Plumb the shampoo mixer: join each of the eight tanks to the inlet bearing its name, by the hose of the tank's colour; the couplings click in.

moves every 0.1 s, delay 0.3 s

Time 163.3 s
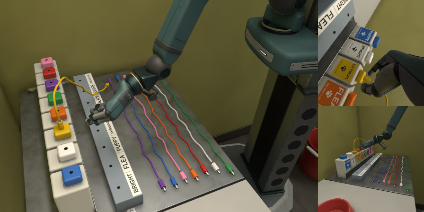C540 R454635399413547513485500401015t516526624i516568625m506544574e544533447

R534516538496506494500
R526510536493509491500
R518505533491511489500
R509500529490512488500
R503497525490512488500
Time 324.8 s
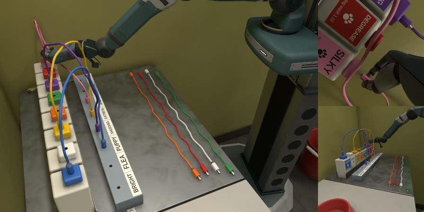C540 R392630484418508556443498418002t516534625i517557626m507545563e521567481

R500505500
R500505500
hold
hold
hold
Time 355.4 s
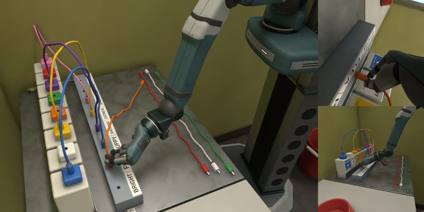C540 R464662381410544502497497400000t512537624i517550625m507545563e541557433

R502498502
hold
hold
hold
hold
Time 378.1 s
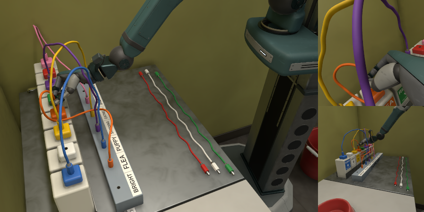C540 R423630409457547423413500549000t519538624i517550625m506545563e531546458

R502497501t498509496i502494496m500499505
R502496501t497493500i499511500m500501507
R503496502t497487500i498517500m500499509
R506495508500501500500t497485501i497518500m500500507
R511497513500501500500m500499504
R520502516500501500500t499497500i499504500m500500502
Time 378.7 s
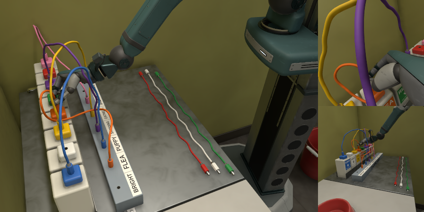C540 R423630409457548423413500549000t518539623i518552625m506544567e531545458

R530508517500501500500
R541513517t500501500
R548517516
R551520514i500499500
R552522512500499500500
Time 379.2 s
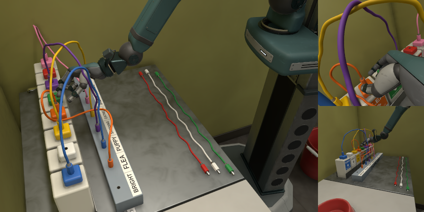C540 R431630416455547424414500551015t515526624i515569625m506544574e533539460

R552523512501499500500
R551522514502499500500
R549519519506498500500
R546517525510498499500
R535512530514498499500
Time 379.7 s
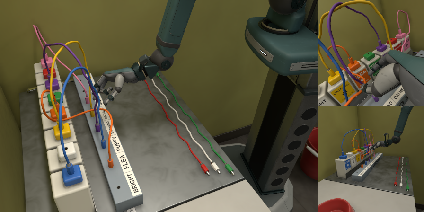C540 R457639424455548424414500550015t515526624i515568625m506544574e535535461

R524507533518497499500
R514502534520497498500
R510500534520497497500
R508500535519497497500
R507500535519496497500
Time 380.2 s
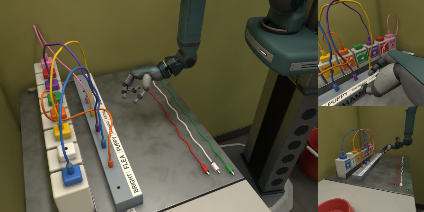C540 R477647438458562434412490547015t515526624i515568625m506544574e536532465

R507500535520496496500
R507500535519495495500
R507500536519495495500
R507500537519494494500
R506501537518494493500
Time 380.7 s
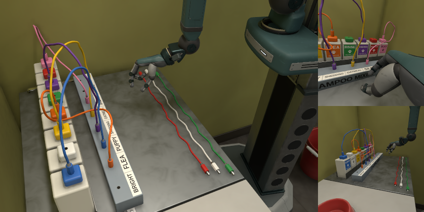C540 R481648456465583456409480535015t515526624i515568625m506544574e539524474

R504502536517493493500
R501503535517493493500
R499505534517492493500
R497506534516491492500
R496508533516490491500
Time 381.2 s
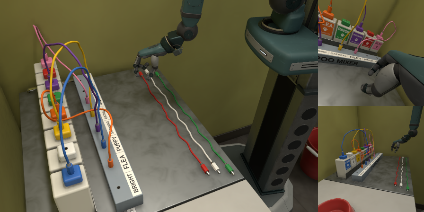C540 R485649475478596483404481519015t515526624i515568625m506544574e543518483

R494508533515490491500
R494509532514489491500
R494509532514489491500
R494509533513488491500
R494509533512487491500
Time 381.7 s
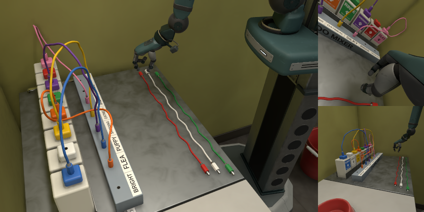C540 R484653493492599508400492499015t515526624i515568625m506544574e544518490

R495510533512487490500
R494511533511487490500
R494514532510487490500
R495521528508488492500
R497528523507490493500
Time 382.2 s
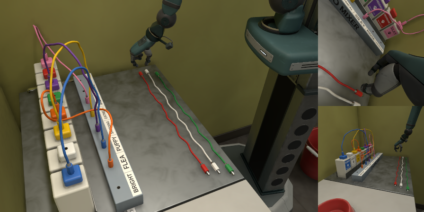C540 R481657510504595530403511477015t515526624i515568625m506544574e541522497

R499529514504494496500
R499524506
R500514501
hold
hold
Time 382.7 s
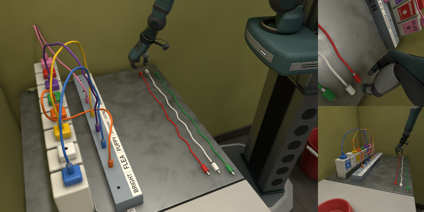C540 R479668523509589544412528462015t515526624i515568625m506544574e535533504

hold
hold
hold
R500500499
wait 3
R501504500
R501508500
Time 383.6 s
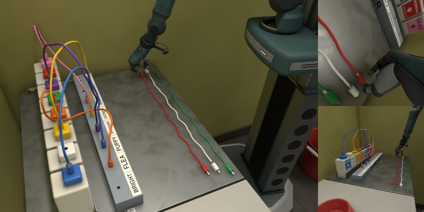C540 R479672523509589544411527462015t515526624i515568625m506544574e533536504

R501512500
R500513500
R501512500
R500509500
hold
R501503500500500499500
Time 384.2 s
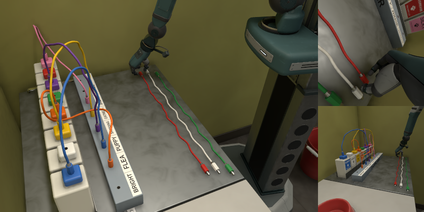C540 R479676523509589544411528462015t515526624i515568625m506544574e532539505

Ri500501501
hold
Rt500505500i500498501
Ri500497501
Rt500505500i500496500
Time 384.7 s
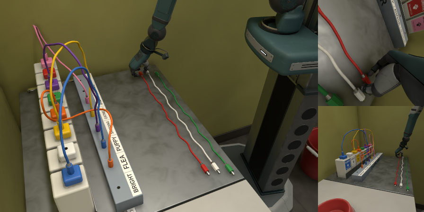C540 R479678523509589544411527462014t515526624i515566625m506544574e531541505

Rt500504500i501495500
Rt500504500i501494500
Rt500504500
Rt500502500i500501500
Rt500504499i500497499m500500499
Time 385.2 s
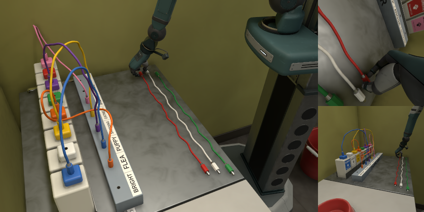C540 R479678523509589544411527462005t515532624i515561625m506544574e531541505

Rt501505498i501495498m500500497
Rt501506498i501494498
R501502500500500500500m500500497
R503503500502499505500i501495499m500500497
R504505500504498509500m500500497
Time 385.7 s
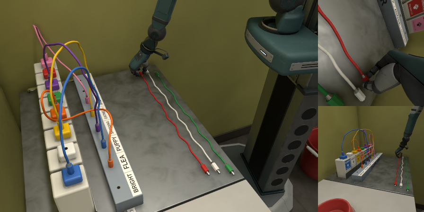C540 R479678523509589544412528462003t515534624i516559625m506544573e531541505

R506506500505498512500
R506507500505498512500m500500497
R506508501505499512500
R506509501504499512500
R506510501504500511500
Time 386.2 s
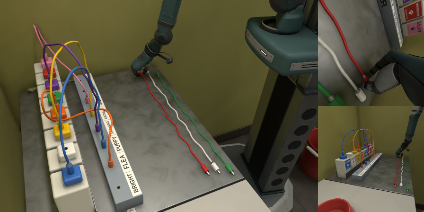C540 R480679523496587548409517461003t515534624i516558625m506544569e531541505

R506510501504500510500
R505510502503500506500
R503508502
R502503502
R502497502
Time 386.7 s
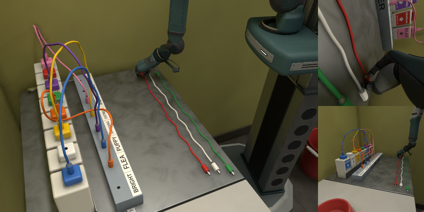C540 R481679523477581554408500461003t514533624i516559626m506544567e529547506

R502492502
R501487501t501504499
R500490500t500504499i500495498
Rm500500501
Ri500496499
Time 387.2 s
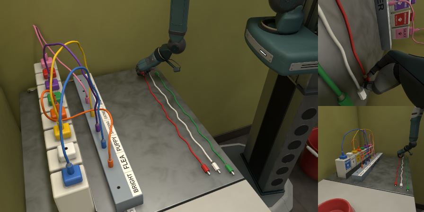C540 R481677523477580555408500461003t515534624i516559626m506544567e529546506

R500500500500500500500
R500499500t501506499i501494499
R500493500t501510498i502490497m500500499
R499487500499501500500t501512497i502488496m500500497
R497482498496503502500t501512496
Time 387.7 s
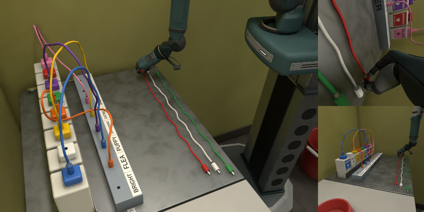C540 R481676523477581555408500461004t515533624i516560626m506544568e530543506

R494480496493505503500t501513496i502487496m500500497
R492483493490507505500m500501498
R490486492488509506500m500501498
R488490491486510507500
R488492490485511507500
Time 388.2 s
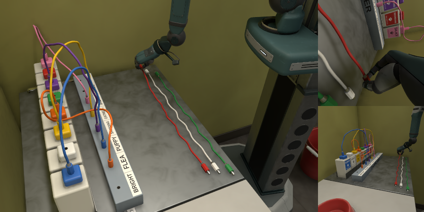C540 R480668522478583550406495466002t514534624i516559626m507544565e533537505

R488493489485510507500
R488493489485510507500
R488493490485510507500
R488493490484510506500
R488494490484510506500
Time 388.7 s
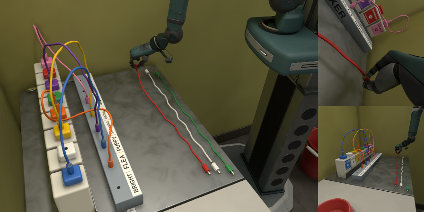C540 R474664516475591533403478487003t514534624i516559626m507545563e533535502

R488494490484510507500
R489494489484510507500
R489494489484509506500
R489494490484509506500t504513496
R489494490484509506500
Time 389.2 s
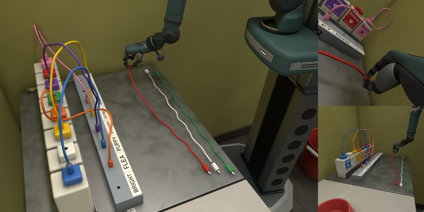C540 R467661510469594512406467512003t513534624i516559626m507545563e533535500

R489494490484509507500
R489494490484509506500
R489495490483508506500
R489495490483508506500
R489495490483508506500
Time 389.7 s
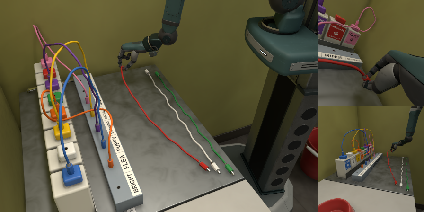C540 R462657504459591491414465537003t514534624i516559626m507545563e532535498

R488495490483508506500
R487495490483508506500
R485496491482507505500
R479497492482507505500
R472498494483507505500
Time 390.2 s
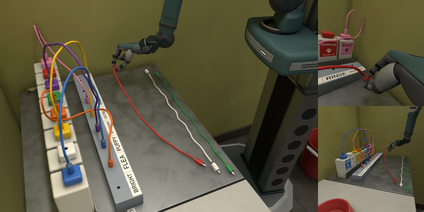C540 R455654498448580472424471559003t514534624i516559626m507545563e531537496

R461500497483507505500
R454502500483507505500
R450504503485507505500t505515495i502485494
R451506505487506504500t505518494i503482493
R458508505490505503500t505521493i503480492
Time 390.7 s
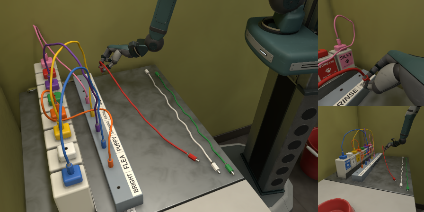C540 R440653494437564456435486575003t514534624i516558626m507545563e528543494

R467511505492504502500t505523491i503478490
R480513504t505525490i502476489
R490514503498501501500t506526489i503475488
R497509502t505523491i503478490
Rt505516495i502485494m500500499
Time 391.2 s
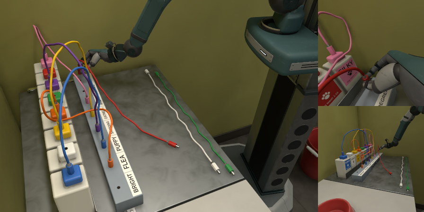C540 R418657495430551451442498581002t514535624i517558626m507545563e523558494

Rt504512496i502489496
R501500501
hold
hold
hold
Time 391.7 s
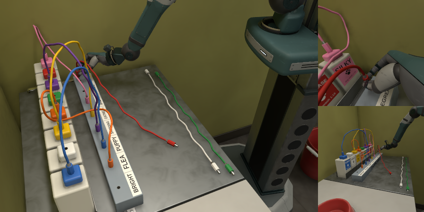C540 R417660496429550451442499582003t515534624i516559626m507545562e522564494

hold
R501503500
R502506500
R502507501
R501505501
R501504500
R500504500
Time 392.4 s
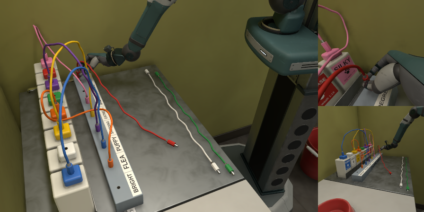C540 R418661496429550451442499582003t515534624i516558626m507545562e522565494

R500503500
hold
Rt502514495i502487495
Rt502517494i502484494m500500501
Rt502520493i503482493
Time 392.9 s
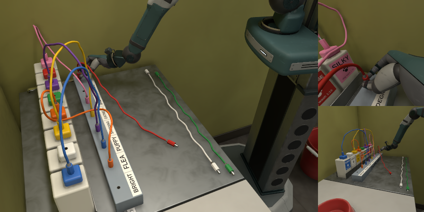C540 R418663496429550451442498582003t516534624i516558626m507545562e521566494

Rt503522492i504480492
R500502500500500499500t503526490i504476490
R499502500500500497500t503526489i503475488
R497502501501499496500i499475488
R498505501501499496500t503526489
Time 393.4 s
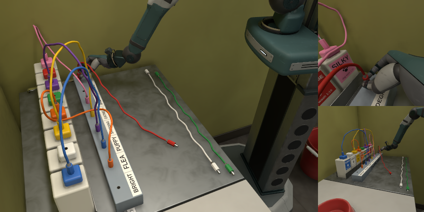C540 R418663496429550451442499582002t516534624i518558626m507545563e521566494

R499507500
R500509500
R500511500
R501512500500500499500
R501511500
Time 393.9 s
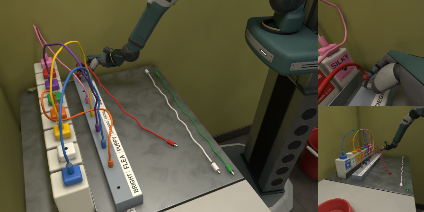C540 R417663496431553451442500581002t517535624i516558625m507545563e522566494

R501511499
R500510499t499526489
R500504499
R500499499
R500499499
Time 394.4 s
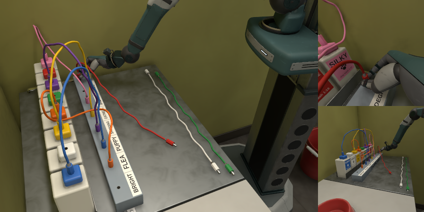C540 R417665496431553451442500581002t519535624i516558626m507545563e521568494

Rt501526489
hold
hold
hold
Rt501513496i502487495
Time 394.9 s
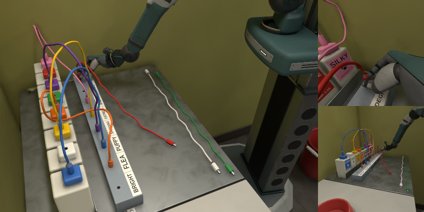C540 R417664496432554451442500581002t517535624i516558626m507545563e522566494

Rt500499500i500499500
Rt500498500i500502500
Rt500496500i500504500
Rt499495500i499506500m500500502
Rt499495500i499506500m500498506
Rt499497500i500503500m500499504
Rt499500500m500499507
R500497500499500501500i500499500
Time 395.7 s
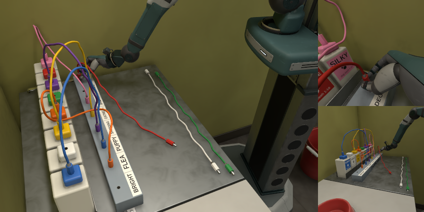C540 R417664496432554451442501581008t517531624i516562626m507545563e522566494

R499492499498501503500m500500505
R498488498498501504500
R498487498497501505500m499500502
R498489498498501504500
hold
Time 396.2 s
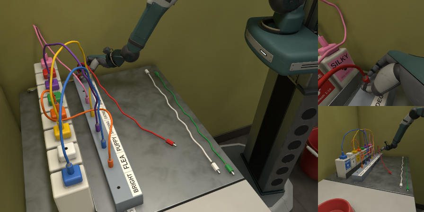C540 R417663496430552451442501582011t515529624i515565626m507544572e522566494

Rm500500501
hold
hold
R501500499t500505500i501493500
R502500498499500501500
Rt500505500i501493500
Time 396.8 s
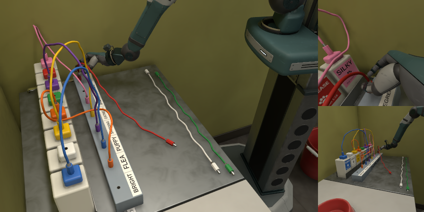C540 R416659495428547450443500582011t515529624i515565626m506543574e522564494

R501500499500500500500t499505500i500493500
Rt499504500i500493500
Rt500505500i501493499
Rt500505500i501492498
Rt500506500i500496499
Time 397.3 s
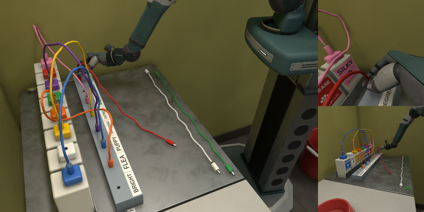C540 R417659495427547450443500582000t515535625i516557627m506543574e522564493

R499501501t500506498i501493498
R498502502t501513495i502486495m500500497
R498504502t501515495i503483494
R499505501t501518494i503482493m500500497
Rt502520493i504481492m500500497
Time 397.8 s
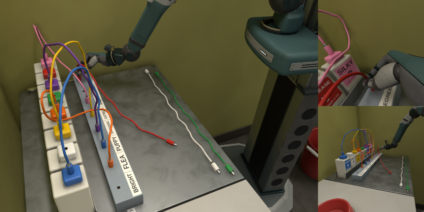C540 R417659495427547450443500582000t515536625i516553626m506544574e522564493

Rt501523491i503479490m500500497
Rt501528489i503477488m500500497
Rt502530488i505475487m500500497
Rt502530487i505473486m500500497
Rm500500497
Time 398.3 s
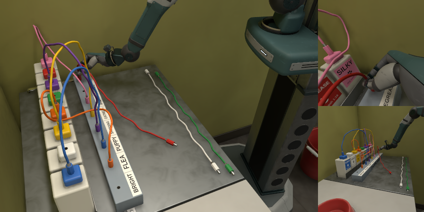C540 R416659495427546450443500582000t516536625i517549625m506544569e522565493

Rm500500497
Rm500500497
Rm500501498
hold
R500504501m500501499
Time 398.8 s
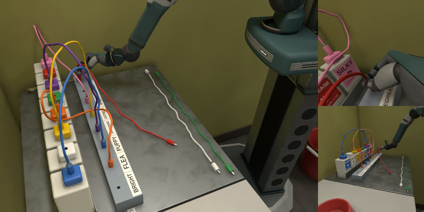C540 R416659495427546450443500582000t516536625i517549625m506544565e522565493

R499506501
R499508502
R500510501
R500513501
R501516501
R501519501
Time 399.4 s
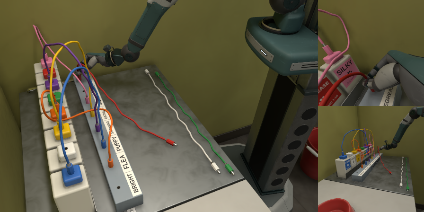C540 R416659495427546450443500582000t516536625i517549625m506545563e522566494

R502522501
R502525501
R501524501
R503525500
R504524500t501530487
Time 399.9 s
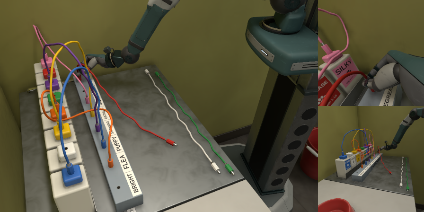C540 R416661495426546450443499582000t516536625i517549625m506545563e521569494

R504516500
R505502500t498528488
R505494500
R504494500
hold
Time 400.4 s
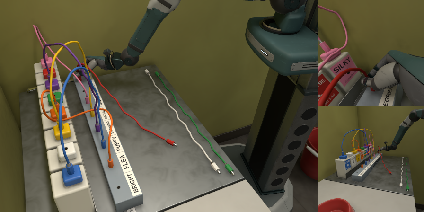C540 R415662495426545450443499582000t521539625i518547624m506545563e521571494

hold
hold
hold
hold
R502496501
